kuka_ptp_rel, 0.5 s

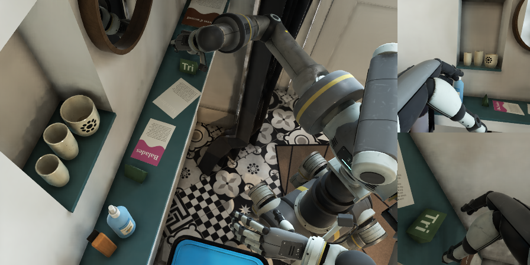R joints -53 74 89 121 47 -114 33, 322 -591 91, -37 -32 -87, 66 -75 0, 74, tips 13 -5 105, 20 80 107, 5 83 105, -8 34 55, -17 33 50. L joints 78 31 -25 122 75 -72 65, 492 6 259, -3 -82 -58, -88 30 -38, 81, tips 13 10 103, 18 -89 104, 3 -89 105, -11 -90 102, -24 -88 86. Torso joints 259. Camera 696 116 954, -25 -42 -87, -86 51 0

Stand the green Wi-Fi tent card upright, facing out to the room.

R: PTP_REL {A1 0.86, A2 2.91, A3 -2.27, A4 0.76, A5 2.32, A6 0.52, A7 5.37}
R: GRIP(74.8)
